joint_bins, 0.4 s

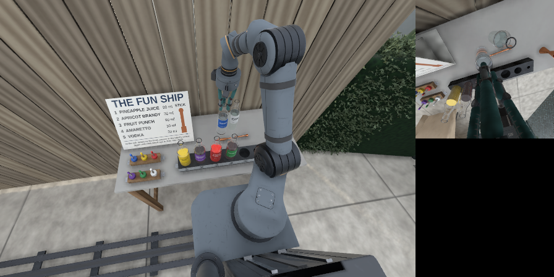R joints 31 -43 25 97 -19 67 -32, 562 -11 252, 2 0 -100, 42 -91 1, 26. Torso joints 819. Camera 9 158 839, 54 -8 -84, -15 -99 0

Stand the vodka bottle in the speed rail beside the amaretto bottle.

156 117 82 175 129 128 108 27 128
